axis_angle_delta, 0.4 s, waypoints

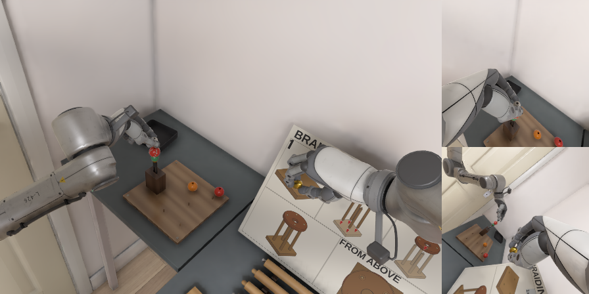R 600 -293 271, 41 34 -85, 21 87 45, 8, tips 17 39 134, 26 64 135, 7 62 135, -11 47 60. L 676 55 185, 45 -50 -74, -75 -67 0, 3, tips 16 -37 135, 17 -66 136, 7 -48 75, -11 -44 66. Base. Camera 128 -263 737, 72 20 -67, 35 -93 10

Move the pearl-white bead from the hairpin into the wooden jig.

right position: 0.0 0.0 0.0; gripper: 0.0; thumb: -0.1 0.8 -0.2; index: -0.1 -0.6 -0.2; middle: 0.0 -0.2 -0.1; ring: 0.0 0.0 0.0
left position: -2.4 -1.5 1.3; rotation: 0.53 0.10 -0.84 0.1; gripper: 0.0; thumb: 0.1 -0.9 -0.2; index: 0.1 0.8 -0.2; middle: 0.0 0.0 -0.5; ring: 0.0 -0.1 -0.4
base: 0.0 0.0 0.0
